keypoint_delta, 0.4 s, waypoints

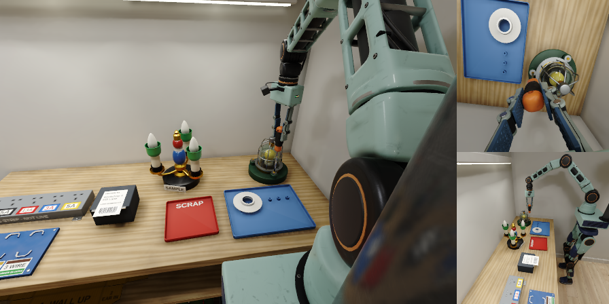R 201 346 725, 0 100 0, -53 0 85, 31. Base. Camera 580, 1 51 86, 100 -2 0

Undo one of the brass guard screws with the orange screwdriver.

R501497499483500527515500475 B500500500
